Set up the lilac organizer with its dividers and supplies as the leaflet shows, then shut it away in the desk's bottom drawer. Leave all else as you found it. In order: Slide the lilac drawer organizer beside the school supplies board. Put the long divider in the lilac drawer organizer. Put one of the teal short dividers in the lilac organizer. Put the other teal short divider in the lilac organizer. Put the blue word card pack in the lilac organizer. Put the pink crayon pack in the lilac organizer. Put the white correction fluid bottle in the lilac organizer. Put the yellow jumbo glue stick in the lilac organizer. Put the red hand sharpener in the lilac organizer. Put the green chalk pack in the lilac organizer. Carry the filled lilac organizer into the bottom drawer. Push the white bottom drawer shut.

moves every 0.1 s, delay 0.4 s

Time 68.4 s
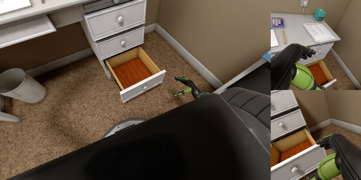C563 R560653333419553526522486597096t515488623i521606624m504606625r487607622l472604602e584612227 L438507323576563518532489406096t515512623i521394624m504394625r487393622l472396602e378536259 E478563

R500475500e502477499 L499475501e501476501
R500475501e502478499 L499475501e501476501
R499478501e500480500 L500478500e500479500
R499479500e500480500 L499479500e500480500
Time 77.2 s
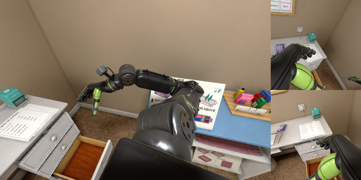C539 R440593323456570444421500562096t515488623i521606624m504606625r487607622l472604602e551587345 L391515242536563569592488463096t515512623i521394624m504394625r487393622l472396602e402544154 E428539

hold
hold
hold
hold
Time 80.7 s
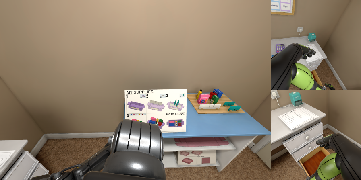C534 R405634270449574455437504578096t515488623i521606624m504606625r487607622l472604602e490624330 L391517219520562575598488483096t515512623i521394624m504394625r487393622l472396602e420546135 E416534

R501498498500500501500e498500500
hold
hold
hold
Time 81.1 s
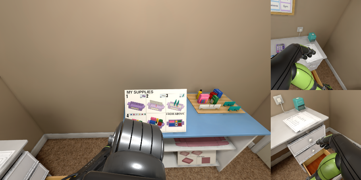C534 R405632265445571456437500578096t515488623i521606624m504606625r487607622l472604602e486625328 L391517219520562575598488483096t515512623i521394624m504394625r487393622l472396602e420546135 E416534

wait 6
B496497497
B490492492
B484486486
B478481481
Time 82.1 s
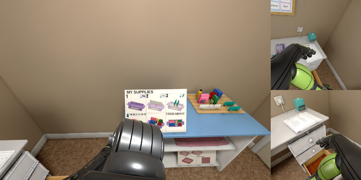C534 R404632265445571456437500578096t515488623i521606624m504606625r487607622l472604602e485625328 L391517219520562575598488483096t515512623i521394624m504394625r487393622l472396602e420546135 E416534

B471477477
B466473473
B462469469
B457465465
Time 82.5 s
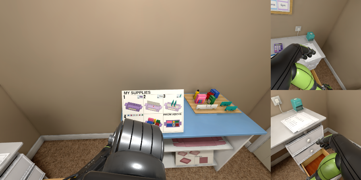C533 R405632265445571456437500578096t515488623i521606624m504606625r487607622l472604602e487625329 L391518219521562576598488483096t515512623i521394624m504394625r487393622l472396602e421546137 E416534

B454463462
B451461460
R501499501 B447459457
B445457456
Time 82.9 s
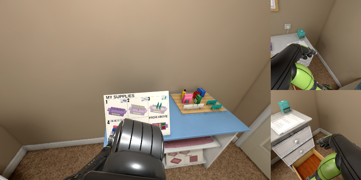C534 R405632265445571456437500578096t515488623i521606624m504606625r487607622l472604602e486625328 L392517219520562575598488483096t515512623i521394624m504394625r487393622l472396602e421546136 E416534

B445456455
B444456455
B444457455
B446457456
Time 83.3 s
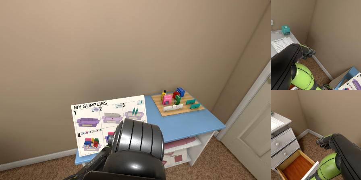C534 R405632265445571456437500578096t515488623i521606624m504606625r487607622l472604602e486625328 L391517219520562575598488483096t515512623i521394624m504394625r487393622l472396602e421546135 E416534

B448458457
B450461459
B453463462
B458466466
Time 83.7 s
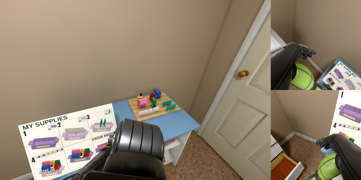C534 R405632265445571456437500578096t515488623i521606624m504606625r487607622l472604602e485625327 L391517219520563575598488483096t515512623i521394624m504394625r487393622l472396602e420546135 E416534

B462469469
B467473473
B472477477
B478482481
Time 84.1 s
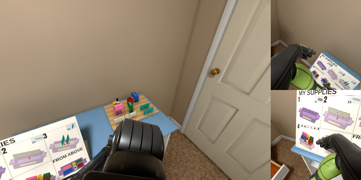C534 R404632265445571456437500578096t515488623i521606624m504606625r487607622l472604602e485625327 L391517219520563575598488483096t515512623i521394624m504394625r487393622l472396602e419546135 E416534

B484487486
B490492492
hold
hold
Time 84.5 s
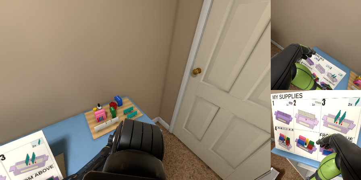C534 R404632265445571456437500578096t515488623i521606624m504606625r487607622l472604602e484625327 L391517219520563575598488483096t515512623i521394624m504394625r487393622l472396602e419546135 E416534

hold
hold
hold
hold
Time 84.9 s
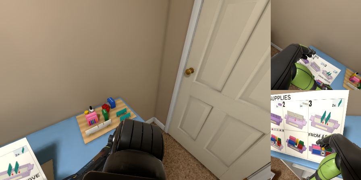C534 R404632264445571456437500578096t515488623i521606624m504606625r487607622l472604602e484625327 L391517219520563575598489483096t515512623i521394624m504394625r487393622l472396602e419546135 E416534

hold
hold
hold
hold
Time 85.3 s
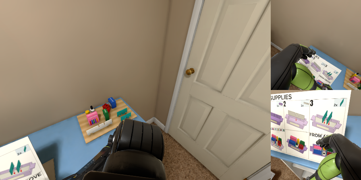C534 R405632265445571456437500578096t515488623i521606624m504606625r487607622l472604602e485625328 L391517219520562575598488483096t515512623i521394624m504394625r487393622l472396602e420546136 E416534

E502500
E519505
E548513
E581521
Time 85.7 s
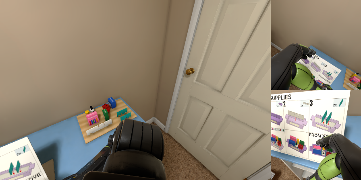C534 R404632265445571456437500578096t515488623i521606624m504606625r487607622l472604602e485625328 L391517219520562575598488483096t515512623i521394624m504394625r487393622l472396602e420546135 E416534

E603527
E605527
E586522
E553514
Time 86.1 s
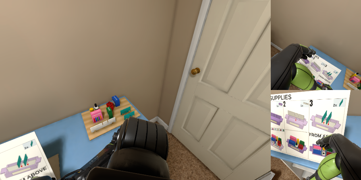C535 R407632272442571460443500582096t515488623i521606624m504606625r487607622l472604602e492624329 L391517227526562574596488476096t515512623i521394624m504394625r487393622l472396602e413546141 E420535

hold
hold
hold
hold
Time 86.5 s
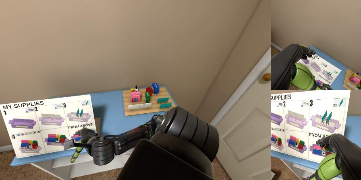C541 R433630306430571488482500598096t515488623i521606624m504606625r487607622l472604602e534622323 L399515272554562556578488438096t515512623i521394624m504394625r487393622l472396602e385543185 E445541

hold
hold
hold
Rr500498500
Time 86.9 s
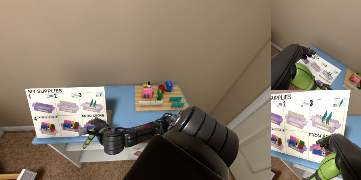C542 R440629311430571494491500600096t515488623i521606624m504606625r487607622l472604602e542622319 L403514281559562551572488432096t515512623i521394624m504394625r487393622l472396602e381543195 E450543

Ri501500500m501500500r500475500l501490505
Ri502500500m502500500r501445484l504460505
Ri502500500r502441459l507438483
Rr502462446l506448457
Rr502488462l503476456
Rl500498474
Rl500501493
R503500500500501500500t500506501i501491501m500493500r500500499l500501496
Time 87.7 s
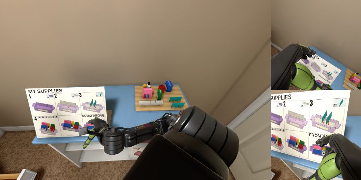C542 R440629311430571494491500600096t515488623i522605624m505606625r488564614l474577610e542622319 L403514281559562551572488432096t515512623i521394624m504394625r487393622l472396602e381543195 E450543

R510502503500504501500t500512501i501485501m500488500
R519504508501507503500t500513501m500488500
R530507514502513505500t500506500i500496500m500495500
R540510519502517506500t500505500i500499500m500495500e538492492
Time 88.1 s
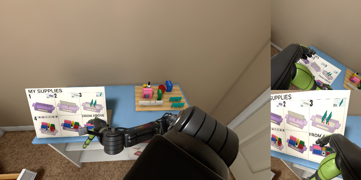C542 R440629311430571494491500600096t515488623i523606624m506606625r490540567l478539562e542622319 L403514281559562551572488432096t515512623i521394624m504394625r487393622l472396602e381543195 E450543

R545512522502519507500t500505500i499497500m500498500r500500499e541487493
R545512525502518507500t500511501i499493500m500495500r500500497l501500498e538484495
R540512531501515506500t500505500i500498500m500498500r500500499l501500500e535478502
R533510538501510505500t500497500i500502500r500500501e530470512
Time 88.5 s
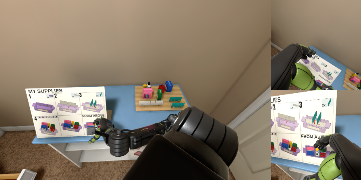C542 R446630314427569500499499600078t515500624i524591625m506594625r490540566l478539560e550621317 L403514281559562551572488432096t515512623i521394624m504394625r487393622l472396602e381543195 E450543

R522507547501502503500e524459524
R510505552501494501500i500502500e517453531
R497502554500487500500e509451533
R489500554500483499500e502454530
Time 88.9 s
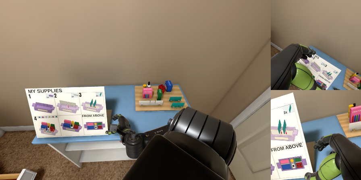C542 R466636328424560523528499596064t515509625i523587625m506590625r490540564l479539558e567613316 L403514281559562551572488432096t515512623i521394624m504394625r487393622l472396602e381543195 E450543

R485497555500480497500
R483496554500479497500
R483496552499479497500
R484497548499480497500
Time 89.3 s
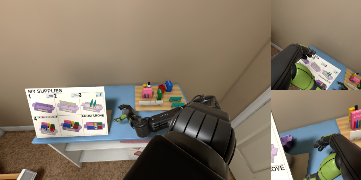C542 R470640349421558518521499598072t515503625i523590625m506590625r490540566l479539559e575594328 L403514281559563551572488432096t515512623i521394624m504394625r487393622l472396602e381543195 E450543

R485496539500485498500
R485498528501491499500
R485500521501493498500
R483500521501495498500e473495515
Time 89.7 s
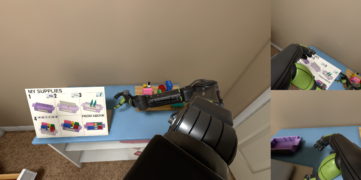C542 R463640371422562493490500600072t515503625i523590625m506590625r490540566l479539559e572582336 L403514281559563551572488432096t515512623i521394624m504394625r487393622l472396602e381543195 E450543

R476501524501500497500e468502513
R468506521501505496500e462511511
R463508516501510495500e462522504
R466509510501513495500e466530498
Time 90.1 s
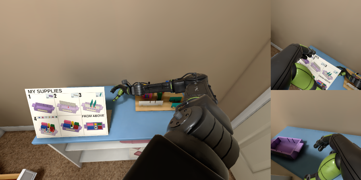C543 R456641385426564479473500596072t515503625i523590625m506590625r490540566l479539559e562579343 L403514281559563551572488432096t515512623i521394624m504394625r487393622l472396602e381543194 E450543

R474507504500513496500
R482504501500510498500
R492501500501506499500
hold
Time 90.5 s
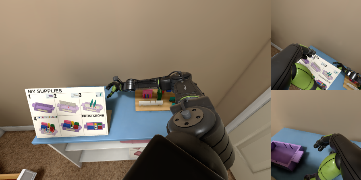C543 R443643395428568484478500598072t515503625i523590625m506590625r490540566l479539559e548583347 L403514281559563551572488432096t515512623i521394624m504394625r487393622l472396602e381543194 E450543

hold
hold
hold
hold
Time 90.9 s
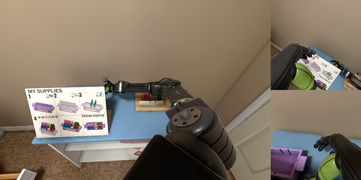C543 R435645397429571494492500600072t515503625i524590625m506590625r490540566l479539559e539590346 L404514280559563551572488432096t515512623i521394624m504394625r487393622l472396602e381543195 E450543

R499499498
R499499497
hold
hold
R493504500500497500500
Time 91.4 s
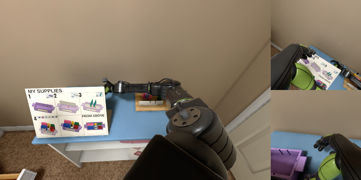C543 R435646397429571495492500600072t515503625i524590625m506590625r490540566l479539559e539591346 L404514281559563551572488432096t515512623i521394624m504394625r487393622l472396602e381543195 E450543

R485510500500495500500
R479515499500494500500
R478517499500493500500
R482515499
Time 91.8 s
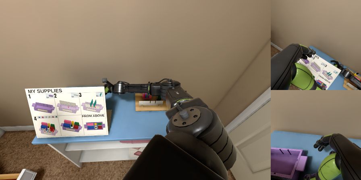C543 R434646397429571494492500600072t515503625i524590625m506590625r490540566l479539559e539591346 L404514281559563551572488432096t515512623i521394624m504394625r487393622l472396602e381543195 E450543

R488511498501498500500
R495507497
hold
R501499499500501500500
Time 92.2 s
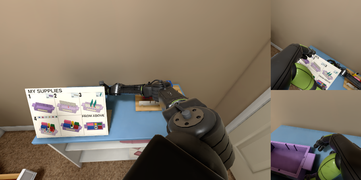C543 R426652396430571487483501599072t515503625i524590625m506590625r490540566l479539559e529592346 L403514281559563551572488432096t515512623i521394624m504394625r487393622l472396602e381543195 E450543

R501498499
hold
Rt500504500i500495500m501495500
hold
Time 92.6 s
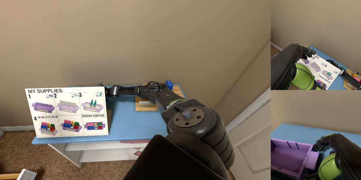C543 R423656396430571487481500598072t515503625i524590625m506590625r490540566l479539559e525594345 L404514280559563551572488432096t515512623i521394624m504394625r487393622l472396602e381543195 E450543

Rt500504500i500495500m500495500
Rt500504500i500495500m500495500
Rt500504500i500495500m500495500
Rt500504500i500495500m500495500
Rt500504500i500495500m500495500
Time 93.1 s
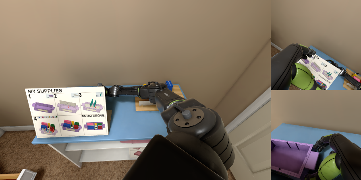C543 R423656396430571487482500598068t515505625i523587625m506587625r490540566l479539559e525594345 L404514280559563551572488432096t515512623i521394624m504394625r487393622l472396602e381543195 E450543

Rt500504500i500495500m500495500
Rt500504500i500495500m500498500
Rt500504500i500495500m500501500
Rt500504500i500499500
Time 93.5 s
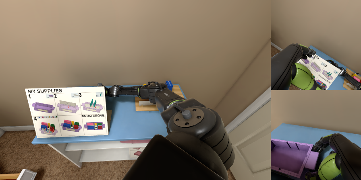C543 R423656396430571487482500598057t515510625i523581625m506581625r490540566l479539559e525594345 L404514280559563551572488432096t515512623i521394624m504394625r487393622l472396602e381543195 E450543

Ri500498499m500497499
Rt501511499i499494499m500492499r500500497l500500498
Rt501518497i499490499m500489498
R501499499t501520496i499489498r500500497l501500497
R508499499500502500500t501521496i499488498m499489497r500500497
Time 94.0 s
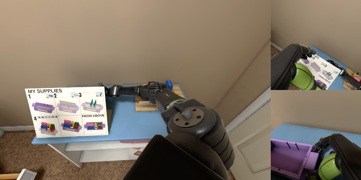C543 R423656396430571487482500598048t515514625i524576626m506579626r490540566l479539559e525594345 L404514280559563551572488432096t515512623i521394624m504394625r487393622l472396602e381543195 E450543

R518499499500504500500r500500497l501500498
R530499500500506499500t502520496i499493499m499487496r500500497l500500498
R538498501500508499500t504520496r500500497l500500498
R542498502500508500500
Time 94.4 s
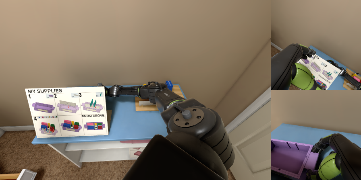C543 R423656396430571487482500598044t515516625i524574625m507576625r490540564l479539558e525594345 L404514280559563551572488432096t515512623i521394624m504394625r487393622l472396602e381543195 E450543

R542498502500508500500r500501497l500501498
R541498500500508500500e532495496
R540499497499509500500
R540499493499511500500r499501499l500501498
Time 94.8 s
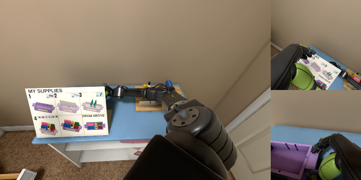C542 R434655397430571493490500600042t513517624i524571625m506577626r491540560l479539555e536597343 L404514280559562551572488432096t515512623i521394624m504394625r487393622l472396602e381543195 E450543

R539499489500513499500
R537499484500515499500
R534499478500518500500m500486496r500501499
R530499473500521500500
